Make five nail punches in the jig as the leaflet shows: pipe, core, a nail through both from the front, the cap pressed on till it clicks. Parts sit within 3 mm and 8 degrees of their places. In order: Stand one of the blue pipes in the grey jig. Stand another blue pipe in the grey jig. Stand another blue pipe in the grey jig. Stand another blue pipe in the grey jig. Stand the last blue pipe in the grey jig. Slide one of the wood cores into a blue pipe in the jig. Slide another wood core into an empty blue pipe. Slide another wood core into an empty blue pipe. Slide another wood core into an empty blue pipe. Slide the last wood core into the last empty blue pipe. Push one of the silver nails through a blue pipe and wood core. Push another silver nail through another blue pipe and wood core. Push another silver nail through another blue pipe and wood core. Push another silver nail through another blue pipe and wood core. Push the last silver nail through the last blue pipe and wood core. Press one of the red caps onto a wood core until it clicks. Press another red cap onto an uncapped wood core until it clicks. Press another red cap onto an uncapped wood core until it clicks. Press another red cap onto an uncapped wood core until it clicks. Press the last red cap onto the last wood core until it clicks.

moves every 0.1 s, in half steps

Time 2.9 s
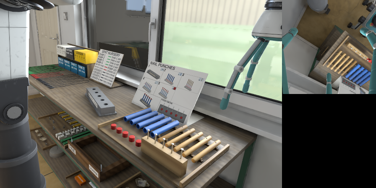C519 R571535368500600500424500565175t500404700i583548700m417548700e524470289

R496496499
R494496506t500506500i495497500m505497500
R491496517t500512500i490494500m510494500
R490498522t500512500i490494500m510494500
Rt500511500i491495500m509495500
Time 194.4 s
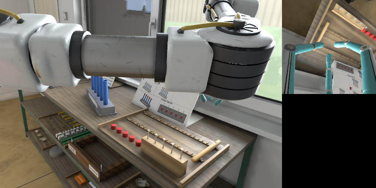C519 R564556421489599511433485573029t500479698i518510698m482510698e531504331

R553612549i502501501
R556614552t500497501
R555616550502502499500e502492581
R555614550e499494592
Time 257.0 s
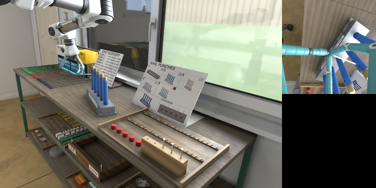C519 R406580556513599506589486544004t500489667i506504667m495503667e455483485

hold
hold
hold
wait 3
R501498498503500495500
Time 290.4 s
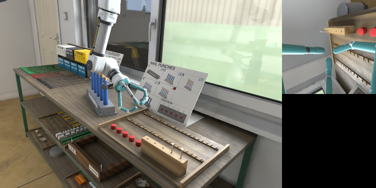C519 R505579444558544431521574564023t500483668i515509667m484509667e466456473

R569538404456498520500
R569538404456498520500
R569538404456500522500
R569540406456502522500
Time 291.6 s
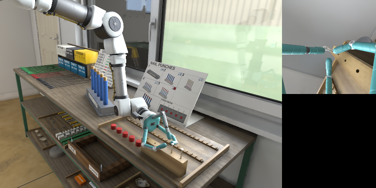C519 R532595406546512412494599511023t500483668i515509667m484509667e465498470

hold
hold
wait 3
R496496501
hold
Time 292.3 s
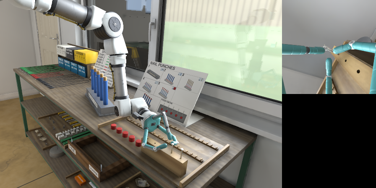C519 R532595406546512412494599511023t500483668i515509667m484509667e465498470

hold
hold
hold
R503498489
R508500479
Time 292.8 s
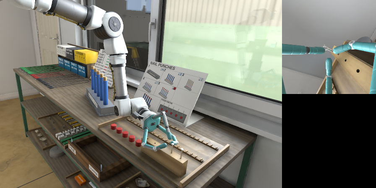C519 R532595406546512412494599511023t500483668i515509667m484509667e465498470

R512500471
R512500471
R508498479
hold
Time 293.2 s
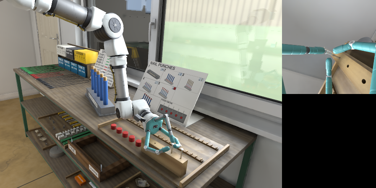C519 R534595401546512412494599511023t500483668i515509667m484509667e465500469

hold
hold
hold
Rt500505500i496497500m504498500
hold
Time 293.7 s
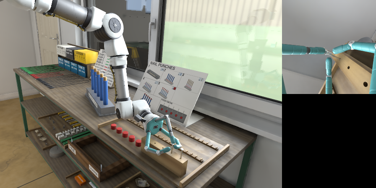C519 R534595401546512412494599511018t500485668i513508667m486508667e465500468

Rt500505500i496497500m504498500
Rt500499500i496498500m504497500
Rt500499500i496498500m504497500
Ri496498500m504497500
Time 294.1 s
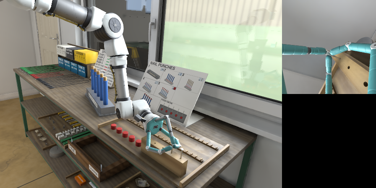C519 R534595401546512412494599511010t500485668i508505667m491505667e465500469

Ri496498500m504498500
Ri499500500m505498500
Rt500503499i498499499m502499499
Rt500505497i495498497m504498497
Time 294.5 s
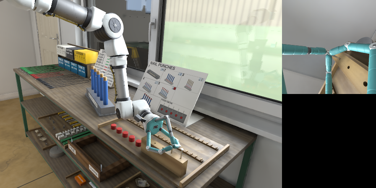C519 R534595401546512412494599511008t500486668i508504668m494503668e465500469

R499492498t500505497i494497496m504498496
R499486498t500505498m505498497
R499474498
R498460499
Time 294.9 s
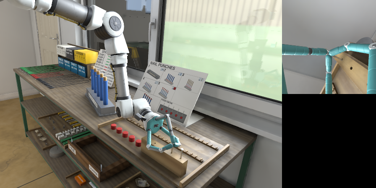C519 R535593401546512412494599511004t500489667i506503667m494503667e465498469

R498444499
R498430499
R498420499
R498414499
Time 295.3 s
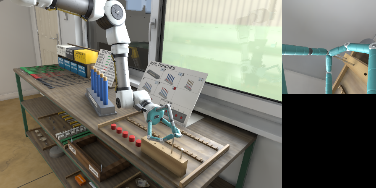C519 R535582401546512412494599511004t500489667i506503666m494503667e467488471

R485422511505500496500
R461444535518500490500
R437464561531502486500i494498498
R420476579539502484500
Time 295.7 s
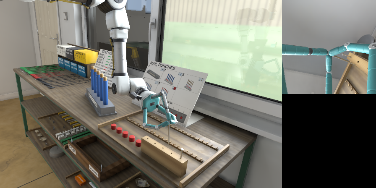C519 R529574408547520414499598522004t500489667i506503667m494503667e467473473

R413478585545504482500
R408480589547506482500m505498497
R409480591547508482500
R409480591547510482500
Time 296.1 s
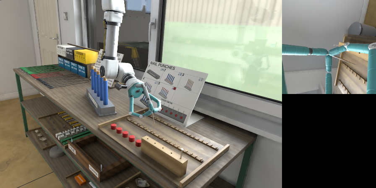C519 R514573423548537420509588546004t500489667i506503667m494503667e466455474

R408480589547510482500e497428482
R408482589547512483500t500502499
R408482589548514485500
R410482588546516486500
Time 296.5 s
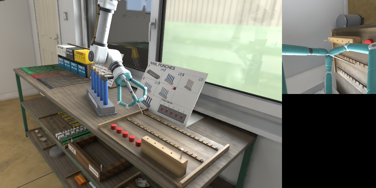C519 R499571438547552429521571567004t500489667i506503667m494503667e465443470

R410482588546516488500m506499497
R410482588546518488500
R410482588547520490500
R410482588546520492500i494499497
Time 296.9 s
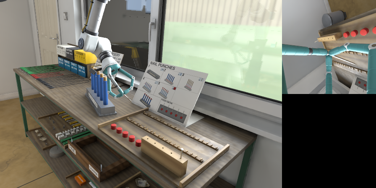C519 R485569454545567440533550580004t500489667i506503667m494503667e464434467

R410482588546522492500e506478477
R409482586544522495500
R411482586544524495500
R411484586545526497500
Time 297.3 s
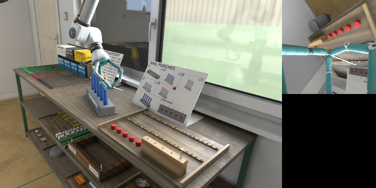C519 R470568469541578453545527585004t500489667i506503667m494503667e464430463

R411484586545526497500
R412484588544528499500
R412484588544528501500t500501499
R411484586542528502500
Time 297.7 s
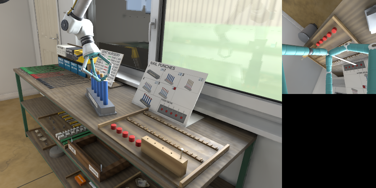C519 R455566485536588468558506581004t500489667i506503667m494503667e465430462

R411486586543530504500
R411488586542530506500e510528505
R411492586542530508500e509534510
R411498586540530509500e509542516
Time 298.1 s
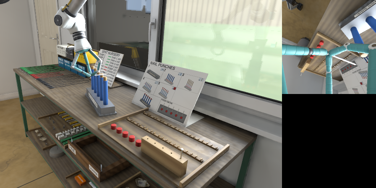C519 R440565501529594484571490570004t500489667i506503667m494503667e466433463

R411508586541532510500e505550524
R411520586539532511500
R416538582537530512500
R427556575533528513500t500501500
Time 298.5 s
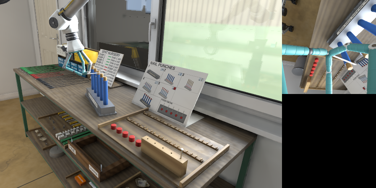C519 R426569516522598500583481553004t500489667i506503667m494503667e467442467

R448566562526522511500
R475562547519514509500
R494546529512508505500
hold
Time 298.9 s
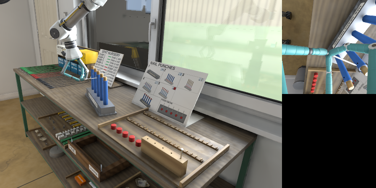C519 R421579525518598508588480544004t500489667i506503667m494503667e466453472

R502510501
hold
hold
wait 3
R501496496
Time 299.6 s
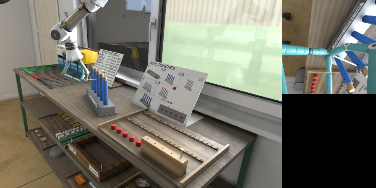C519 R421580525518598509588480543004t500489667i506503667m494503667e466454473

hold
hold
Ri494499497
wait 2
R504498499499498502500
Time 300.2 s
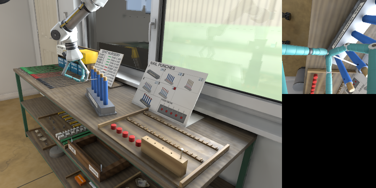C519 R422580525518598508588480543004t500489667i506503667m494503667e466453472

R507498502499498504500
R509500503499498504500
R509502501
R508504500
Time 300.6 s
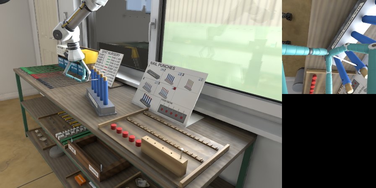C519 R423581526516598508588482544004t500489667i506503667m494503667e466452472

R508504498
R510502499
R510498499
R511496501
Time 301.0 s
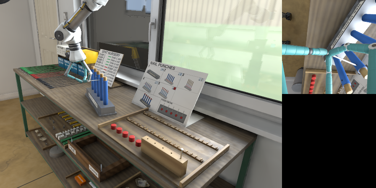C519 R425581526516598508588482544004t500489667i506503667m494503667e466452472

R511496503
hold
hold
hold
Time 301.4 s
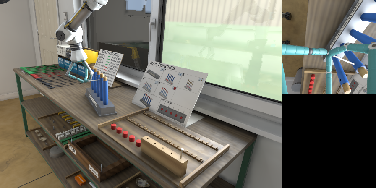C519 R426581527516598508588482544004t500489667i506503667m494503667e466451471

Rt500501500
hold
hold
R509496501
R519496507
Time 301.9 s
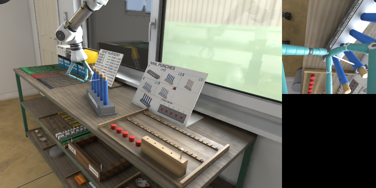C519 R426581527516598508588482544004t500489667i506503667m494503667e467451471

R529496512
R536496516
R538498515
R536498514
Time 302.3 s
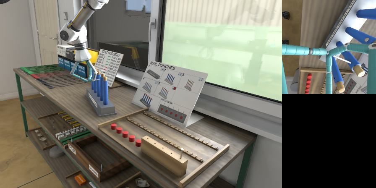C519 R431581529516598508588482544004t500489667i506503667m494503667e467449471

Rm506499497
R511496503t500501499
hold
hold
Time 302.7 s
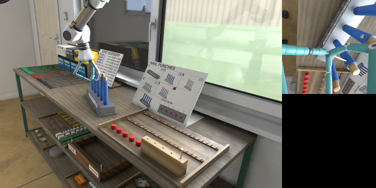C519 R434581531516598508588482544004t500489667i506503667m494503667e467448470

hold
hold
Ri497500499m503500499
Rt500499500i499500500m501500500
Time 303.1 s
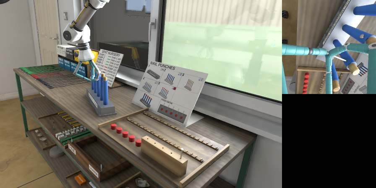C519 R434581531516598508588482544004t500488667i506503667m494503667e467448470

Ri501500500m499500500
Rt500498500i501501500m499501500
Rt500498500i502501500m498501500
Rt500497500i502502500m498502500
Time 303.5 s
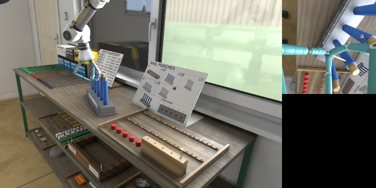C519 R434581531516598508588482544008t500486667i507504667m492504667e467448470

Rt500495500i507505500m493505500
Rt500497500m494504500
Rt500499500
Rt500501500
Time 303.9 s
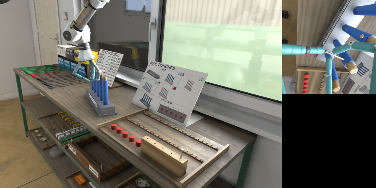C519 R434581531516598508588482544021t500482667i514508667m486508667e467448470

R499500496503500495500
R495502497507502488500
R488502493511502480500
R481500491511502476500
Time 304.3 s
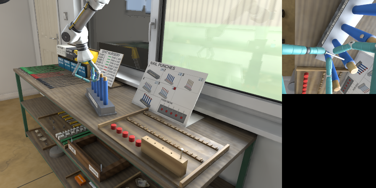C519 R434581531521597510587476543021t500483667i514509667m486508667e466450471

R475498487513500473500
R474498485515500473500
R474498485515500473500
R479500487515500473500
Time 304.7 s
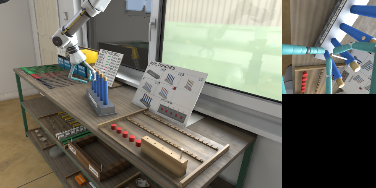C519 R431581530535592517582461541021t500483667i514509667m486508667e465458475

R484500490512500478500
R492500494508500485500
hold
hold
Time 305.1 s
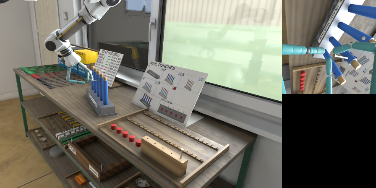C519 R430581529544587522578451539021t500483667i514509667m486508667e464465477

R499496496
hold
Rt500502500i498498500m502499500
R499496498t500505500i496497500m504498500
R502498499
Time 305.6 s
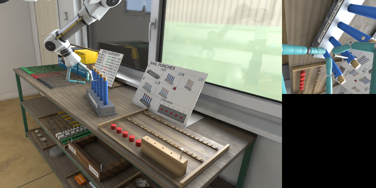C519 R430581529545587522578450539017t500485667i513507667m487507667e464466477

R507498502t500501500i500500501m501500500
R513498502t500505497i494496497m506496497
R521496506t500502500i498499500m502499500
R528496510t500504498i495497497m505497498
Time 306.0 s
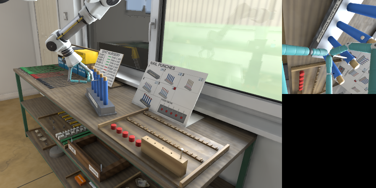C519 R432581530545587522578450539005t500491666i508504666m492504666e464464477

R536496516t500509495i490495494m510494494
R541498519t500499501i501501501m499501501
R544498520
R546496519
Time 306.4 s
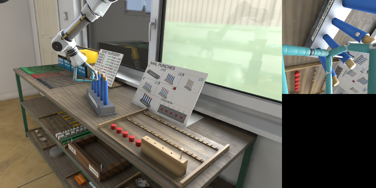C519 R438581533545587522578450539004t500491666i507504666m493504666e465461476

R543496516
R535496512
R526496509
R514498506
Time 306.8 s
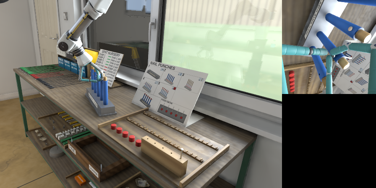C519 R444581536545587522578450539008t500490667i509505667m492505667e465457475

R507498502
hold
hold
Ri501501501m499500501
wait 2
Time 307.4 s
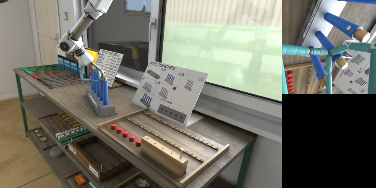C519 R445581537545587522578450539009t500490667i509505668m491505668e465457475

R501498498
Rm500501500
hold
Ri499500500
Rm501501500
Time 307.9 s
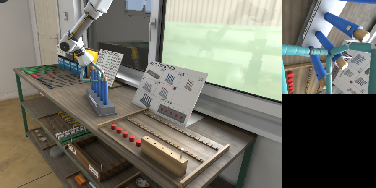C519 R446581537545587522578450539009t500490667i510505668m490505668e465457475

hold
hold
R484484488t500494500i505504500m495504500
R470468476499500498500t500493500i507505500m493505500
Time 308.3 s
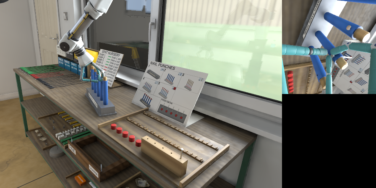C519 R445581536545587522578450539011t500488667i510506668m490506668e465457475

R472442456493496496500
R488424441483490491500i502501500m498501500
R519424425471486488500m500499500
R542434418462482486500m501499500
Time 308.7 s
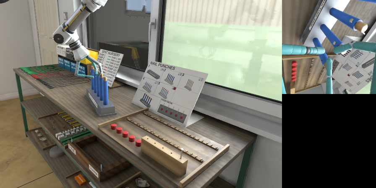C519 R443571528547586518574450546023t500483667i516509668m484510668e466449472

R557452413459482488500
R563464412457480488500
R565474411457482488500
R567478411455482489500
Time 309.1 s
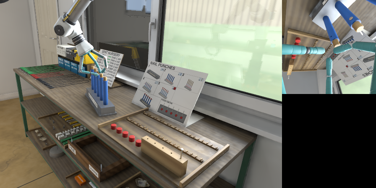C519 R452565515551586505566457562023t500483667i515509668m485509668e465437468

R567486411455482491500
R565492413454482493500
R565504413454482493500
R565514413453482496500e499500502
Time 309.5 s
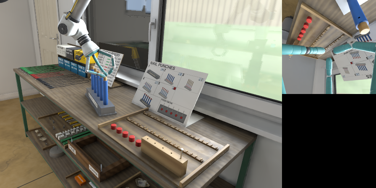C519 R464563498556582488555474579023t500483667i515509668m485509668e463431466

R567522412453482498500
R567526412454482499500
R567528412454484499500
R567528412454484501500
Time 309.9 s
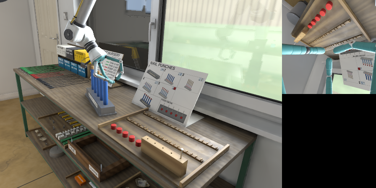C519 R476567483559576473546496589023t500483667i515509668m485509668e463432467

R565528411453486502500
R567528411453486504500
R567530411454486506500
R567530412454488508500
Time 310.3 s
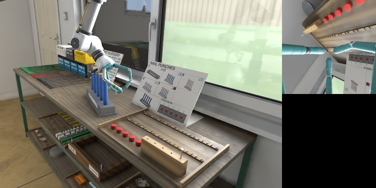C519 R487572468561568458539521590023t500483667i515509668m485509668e462436470

R567530412452488508500
R567528412453490510500
R567530411453490510500
R567528411454490512500
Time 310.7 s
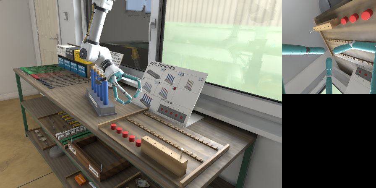C519 R498576453560558445531546583023t500483667i515509668m485509668e463443473

R567530411454492514500
R567530411455494516500
R567530411455494516500
R567530412455496516500
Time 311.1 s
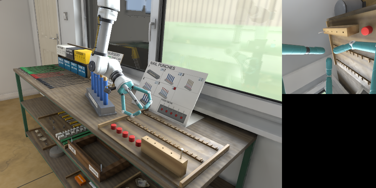C519 R509581438558547434523569569023t500483667i515509668m485509668e464454475

R569530410455496518500
R569530410456498520500
R569530410456498520500
R567530411456500520500
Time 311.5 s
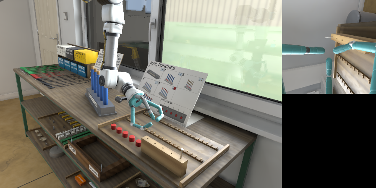C519 R521585423555535424514586549023t500483667i515509668m485509668e466468475

R567532411456502522500
R567532411457502524500
R564532416461504522500
R560532421465504521500
